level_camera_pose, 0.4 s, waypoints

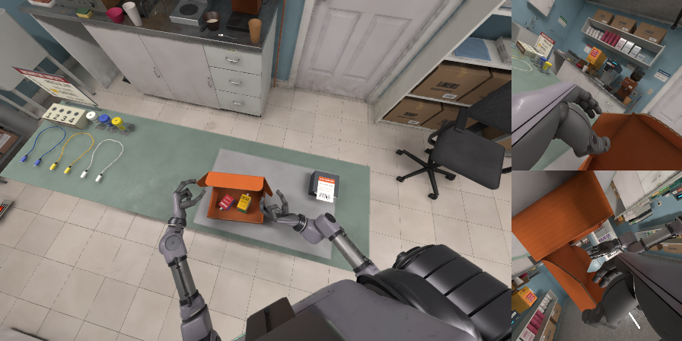R 61 675 150, -39 -35 85, -92 13 -37, 51, tips 15 14 124, 23 80 125, 5 79 125, -11 40 66, -27 37 60. L -237 673 188, 66 28 70, 69 13 -71, 43, tips 15 -17 124, 23 -75 125, 5 -76 125, -11 -40 66, -27 -38 59. Base. Camera 869, 0 93 36, 100 0 0
R515669288461465585408513463051t500500500i500500500m500500500r500500500l500500500 L441668297566528570569513429043t500500500i500500500m500500500r500500500l500500500 B500500500

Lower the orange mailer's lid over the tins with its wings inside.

R529669287449446567415542469053t500499500 L433667301575537555554512417044i500499500l500500499
